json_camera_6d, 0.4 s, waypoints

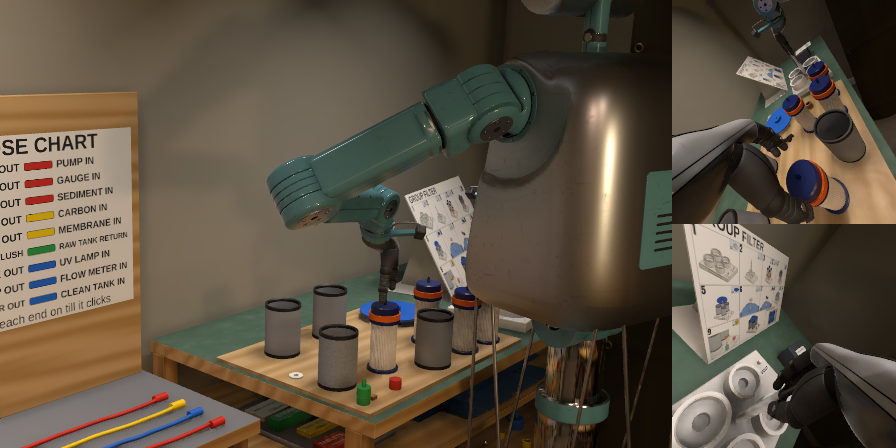R 411 58 2121, -4 98 22, 39 -19 90, 14, tips 15 31 124, 23 60 124, 6 59 124. L 99 131 1727, -3 98 20, -17 20 -97, 77, tips 15 -1 124, 24 -92 125, 6 -93 125. Base. Camera 658, 3 -98 -21
{"right": {"position": [0.411, 0.058, 2.121], "rotation": [-0.919, -0.119, 0.375, 0.392, -0.186, 0.901], "gripper": 0.014, "thumb": [0.015, 0.031, 0.124], "index": [0.023, 0.060, 0.124], "middle": [0.006, 0.059, 0.124]}, "left": {"position": [0.099, 0.131, 1.727], "rotation": [0.985, 0.067, -0.158, -0.169, 0.196, -0.966], "gripper": 0.077, "thumb": [0.015, -0.001, 0.124], "index": [0.024, -0.092, 0.125], "middle": [0.006, -0.093, 0.125]}, "base": [0.000, 0.000, 0.000]}

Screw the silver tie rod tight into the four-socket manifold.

{"right": {"position": [0.411, 0.060, 2.120], "rotation": [-0.903, 0.057, -0.425, -0.428, -0.199, 0.882], "gripper": 0.011, "thumb": [0.014, 0.034, 0.123], "index": [0.023, 0.061, 0.124], "middle": [0.006, 0.059, 0.124]}, "left": {"position": [0.098, 0.131, 1.727], "rotation": [0.985, 0.067, -0.158, -0.169, 0.196, -0.966], "gripper": 0.077, "thumb": [0.015, -0.001, 0.124], "index": [0.024, -0.093, 0.125], "middle": [0.006, -0.093, 0.125]}, "base": [0.000, 0.000, 0.000]}
